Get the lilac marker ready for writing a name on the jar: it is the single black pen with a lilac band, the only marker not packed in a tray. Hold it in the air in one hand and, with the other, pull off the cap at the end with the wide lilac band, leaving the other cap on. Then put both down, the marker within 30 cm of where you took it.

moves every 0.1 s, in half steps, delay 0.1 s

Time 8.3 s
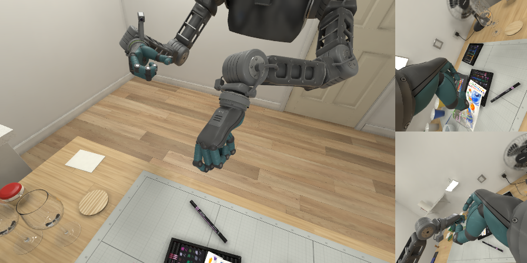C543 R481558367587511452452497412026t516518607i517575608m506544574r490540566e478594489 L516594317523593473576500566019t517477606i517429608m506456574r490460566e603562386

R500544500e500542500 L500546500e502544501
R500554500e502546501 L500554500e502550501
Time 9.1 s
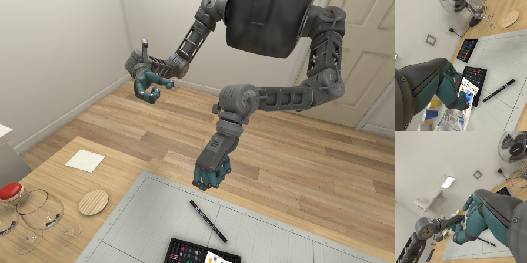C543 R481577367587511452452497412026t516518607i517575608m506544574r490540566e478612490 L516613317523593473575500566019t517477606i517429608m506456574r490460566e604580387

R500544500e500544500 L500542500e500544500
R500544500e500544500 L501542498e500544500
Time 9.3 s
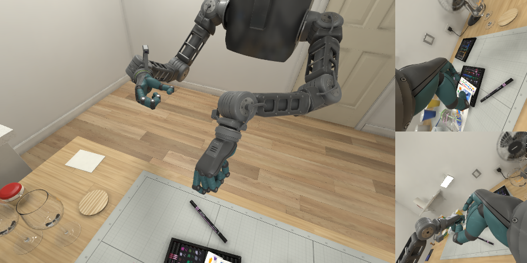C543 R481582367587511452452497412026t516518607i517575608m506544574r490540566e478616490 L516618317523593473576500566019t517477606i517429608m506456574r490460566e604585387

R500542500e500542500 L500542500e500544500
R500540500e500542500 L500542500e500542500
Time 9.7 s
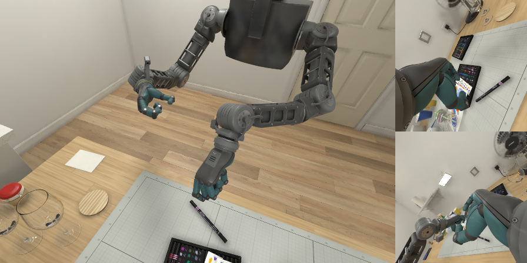C543 R481591367587511452452497412026t516518607i517575608m506544574r490540566e478625490 L516627317523593473576500566019t517477606i517429608m506456574r490460566e604594387

R500542500e500542500 L500540500e500542500
R500542500e500542500 L500542500e500542500
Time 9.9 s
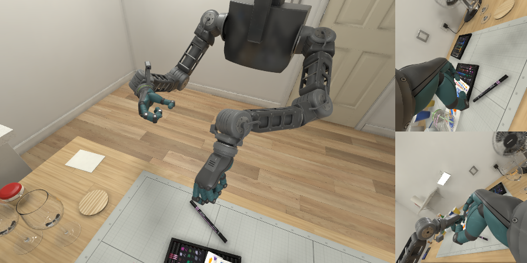C543 R481595367587511452452497412026t516518607i517575608m506544574r490540566e478629490 L516631317523593473576500566019t517477606i517429608m506456574r490460566e604598387

R500542500e498542499 L500542500e500542500
R500542500e500542500 L500542500e500542500
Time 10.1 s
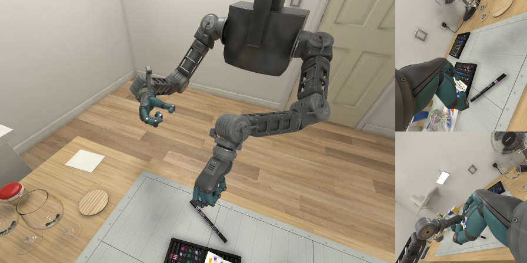C543 R481599367587511452452497412026t516518607i517575608m506544574r490540566e478634490 L516635317523593473576500566019t517477606i517429608m506456574r490460566e604603387

R500542500e500542500 L500540500e500542500
R500540500e500542500 L500542500e500542500
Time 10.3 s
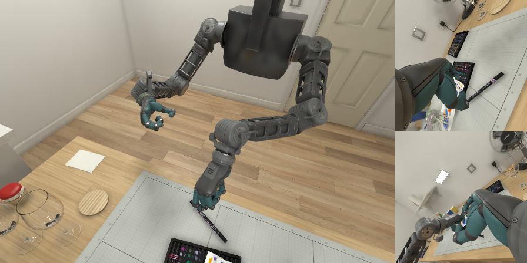C543 R481604367587511452452497412026t516518607i517575608m506544574r490540566e478638490 L516640317523593473576500566019t517477606i517429608m506456574r490460566e604607387

R500542500e500542500 L500544500e500542500
R500540500e498542499 L500540500e500540500
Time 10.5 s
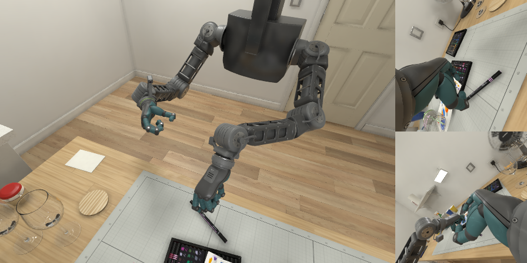C543 R481608367587511452452497412026t516518607i517575608m506544574r490540566e478643490 L516644317523593473576500566019t517477606i517429608m506456574r490460566e604611387

R500542500e498542499 L500540500e500542500
R500542500e500544500 L500542500e500542500
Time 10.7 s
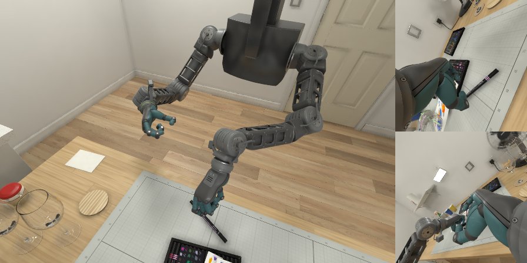C543 R481612367587511452452497412026t516518607i517575608m506544574r490540566e478647490 L516649317523593473576500566019t517477606i517429608m506456574r490460566e604616387

R500542500e500542500 L500544500e500544500
R500538500e498542499 L500538500e500540500
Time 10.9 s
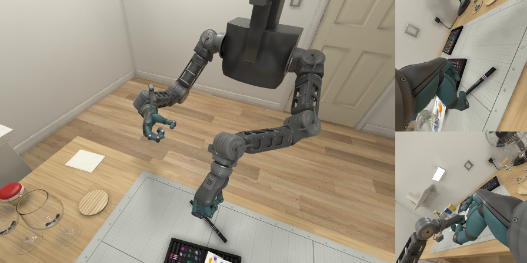C543 R481617367587511452452497412026t516518607i517575608m506544574r490540566e478651490 L516653317523593473576500566019t517477606i517429608m506456574r490460566e604620387

R500530500e497538497 L500530500e500538497
R500520500e497528497 L500518500e500526497
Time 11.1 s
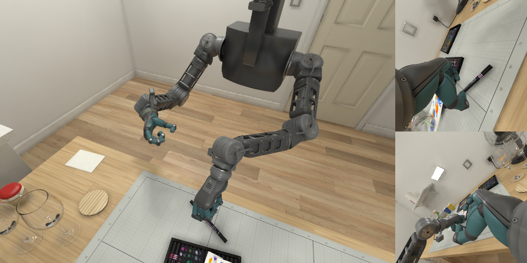C543 R481621367587511452452497412026t516518607i517575608m506544574r490540566e478656490 L516657317523593473576500566019t517477606i517429608m506456574r490460566e604624387

R500510500 L500510500
hold
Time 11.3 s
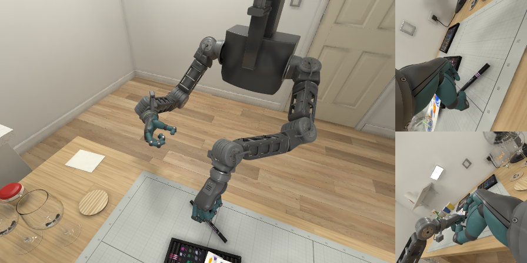C543 R481623367587511452452497412026t516518607i517575608m506544574r490540566e478659489 L516659317523593473576500566019t517477606i517429608m506456574r490460566e604628386

hold
hold
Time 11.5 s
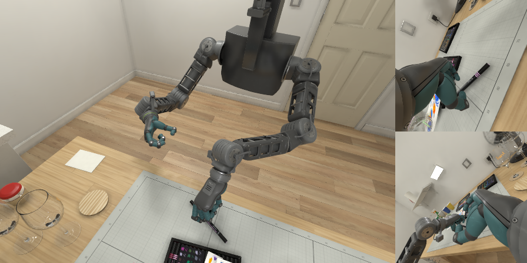C543 R481623367587511452452497412026t516518607i517575608m506544574r490540566e478659489 L516659317523593473576500566019t517477606i517429608m506456574r490460566e604628386

L500502500
hold
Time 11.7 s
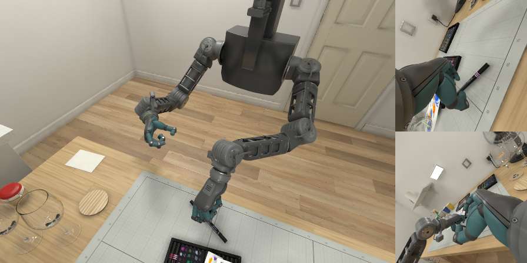C543 R481623367587511452452497412026t516518607i517575608m506544574r490540566e478659490 L516660317523593473576500566019t517477606i517429608m506456574r490460566e604628386

L497508495500502500500
L492518491
L489528488500502500500
